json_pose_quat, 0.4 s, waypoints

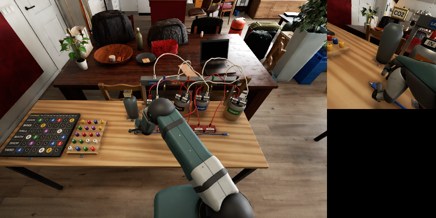R 596 366 61, 1 41 -91, 100 7 5, 15, tips 17 26 107, 17 68 108, 7 44 74. Base. Camera 18 172 949, 65 -1 -76, -1 -100 0
{"arm": {"position": [0.596, 0.366, 0.061], "rotation": [0.138, -0.662, -0.720, -0.158], "gripper": 0.015, "thumb": [0.017, 0.026, 0.107], "index": [0.017, 0.068, 0.108], "middle": [0.007, 0.044, 0.074]}, "base": [0.000, 0.000, 0.000]}

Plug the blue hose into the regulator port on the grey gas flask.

{"arm": {"position": [0.598, 0.368, 0.020], "rotation": [0.140, -0.664, -0.716, -0.162], "thumb": [0.017, 0.027, 0.106], "index": [0.017, 0.067, 0.108]}}
